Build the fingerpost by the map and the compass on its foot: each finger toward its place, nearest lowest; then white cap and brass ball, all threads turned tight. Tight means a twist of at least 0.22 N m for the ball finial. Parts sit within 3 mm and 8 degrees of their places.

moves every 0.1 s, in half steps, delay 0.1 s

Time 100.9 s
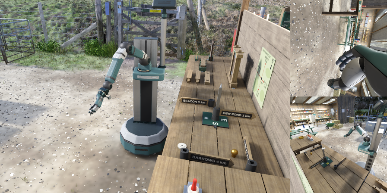C526 R401704600427566480526500403046t515516624i521577625m504577625e458604697

R502498500 B566505584
B568506586
B569506587
B569506588
B569506587
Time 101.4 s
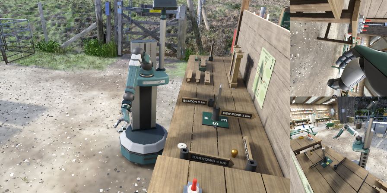C526 R461704544437566459555500416046t515516624i521577625m504577625e486604654

B569506586
B568506584
B566506582
B564506579
B561505574
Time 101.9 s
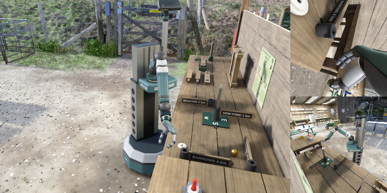C526 R537704508453566441578500437046t515516624i521577625m504577625e526604620

B558505570
B554504566
R500500502 B550504562
B546503556
B542503551
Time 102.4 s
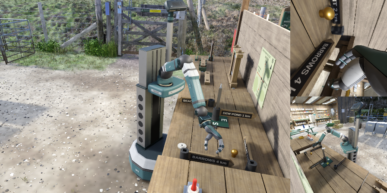C526 R603704498469566431591500459046t515516624i521577625m504577625e566604603

R500500500 B536503543
R498498500 B530502537
B525502528
B520501521
R500500500 B514501515
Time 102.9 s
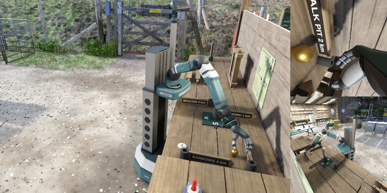C526 R642704499480566428596500473046t515516624i521577625m504577625e592604598

R498500498 B507501507
hold
hold
hold
hold
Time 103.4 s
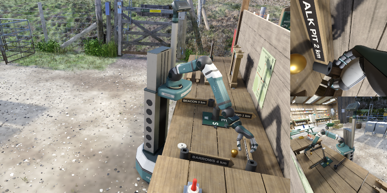C526 R647704499480566427597500474046t515516624i521577625m504577625e597604597

hold
hold
hold
hold
hold
R517510493500498500500t500503500i500499500 B500500500
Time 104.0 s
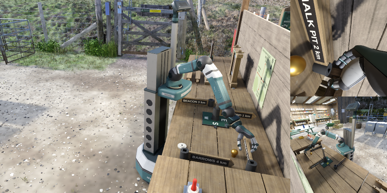C526 R647704499481566427597500474046t515516624i521577625m504577625e597604597

R533522483t501507500i500496500m500499500
R539536482500496500500t500503500i500499500m501500500
R532544485t500506500i500496500m500498500
R519546494t500497500i501500500
R508548498t500497500
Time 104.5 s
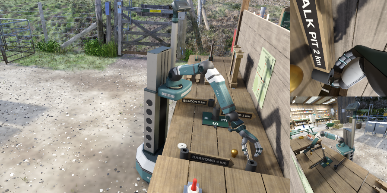C526 R654710496482566427597500477039t515521624i521575625m504576625e601613594

R502546502
R500546502
R502542500
R502538500
R500524500
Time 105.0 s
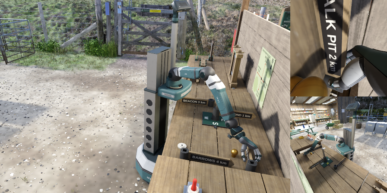C526 R655722496483566427597500477041t515518624i522575625m504575625e603622591

hold
hold
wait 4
R502502500
hold
hold
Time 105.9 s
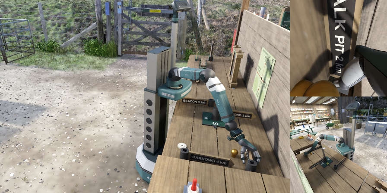C526 R655725495483566427597500477041t515518624i522575625m504575625e604625590

hold
Rt500505500i500495500m500496500
hold
Ri500495500m500496500
Rt500504500i500495500m500496500
Rt500504500i500495500m500496500
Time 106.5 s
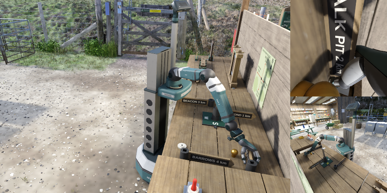C526 R655726495483566427597500477032t515523624i522570625m504571625e604625590

Ri500495500m500496500
Rt500504500i500495500m500496500
Rt500504500i500495500m500496500
Rt500504500i500495500m500496500
Rt500504500i500495500m500496500
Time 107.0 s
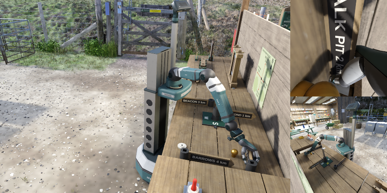C526 R655726495483566427597500477020t515528624i522562625m504565625e604625590

Rt500504500i500495500m500496500
Rt500504500i500499500m500496500
Rt500504500m500496500
Rt499500500m500496500
Rt500501500i499497499m500501500
Rt501511496i499491497m500497498
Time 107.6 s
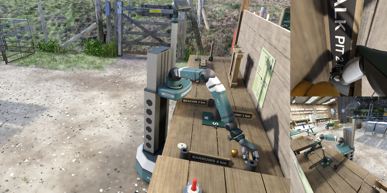C526 R655726495483566427597500477011t515533624i521559626m504559625e604625590

Rt502522492i499484494m500494497
Rt503528488i499480492m501491496
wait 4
R500494500
R502480500
R502458500
R502432500
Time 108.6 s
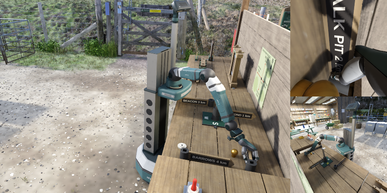C526 R655725495483566427597500477008t517535624i523558626m505558625e603624591

R502412500
R501402506
R503406524498498500500
R505418554496494501500
R508434580496490501500
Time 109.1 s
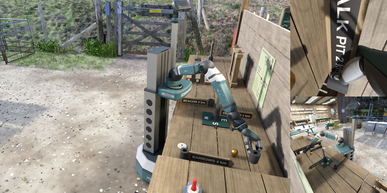C526 R656705497483566427597500478008t518535624i524557626m505558625e601609596

R508444592496488501500
R505448597496488501500
R504448599496488501500
R501448598496488501500
R497448598496488501500
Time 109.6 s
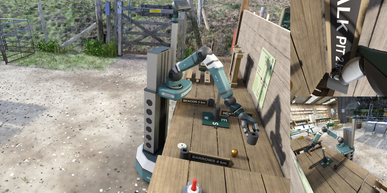C526 R659691521490564424599500487008t518535624i524557626m505558625e598590610

R495448597496488501500
R491448598496488501500
R488450594496488501500
R486452591496488501500
R487456576496490501500
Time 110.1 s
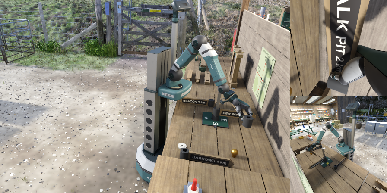C526 R658678546499562421600500498008t518535624i524557626m505558625e591575627

R488464562498492500500
R491476538
R495488517500498500500
hold
hold
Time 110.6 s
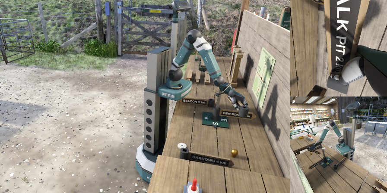C526 R656671559504561421600500504008t518535624i524557626m505558625e584569637

hold
R498494500498500500500
Rt500527488m500492496 B500500501
B503500510
R498496500 B509500527
B515501546
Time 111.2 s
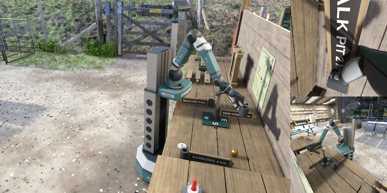C526 R657671560504561421600500505008t518534624i524557626m505558625e585569638

R502498502498500500500 B519501558
B521501561
B520501557
B515501547
B510500531
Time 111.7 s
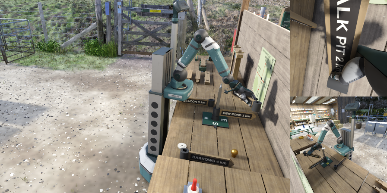C526 R685671579520561423597500525008t517535624i524557626m505558625e598569641

B503500513
R495494497 B498500509
B494500519
R496494503 B491500534
B487500547
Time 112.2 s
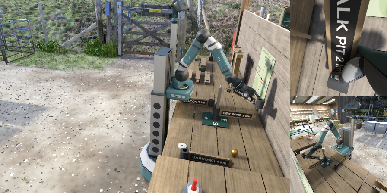C526 R692671588525561425595500532008t517535624i524557626m505559625e601569643

R498494502 B484499557
R498494500498500498500 B481499566
B479499572
R498496500 B478498577
B477498582
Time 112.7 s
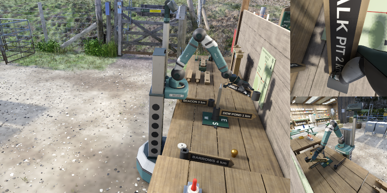C526 R697671619541560431586500551008t517535624i524557626m505559625e596569654

B477498582
B477498580
B478498578
B479498572
B482499564
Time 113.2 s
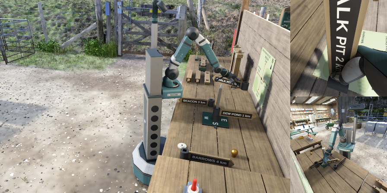C526 R692671663559560446568500574008t517535624i524557626m505559625e586569668

R498496498 B484499555
B487499544
R500496498 B490499532
B494499520
B497499506
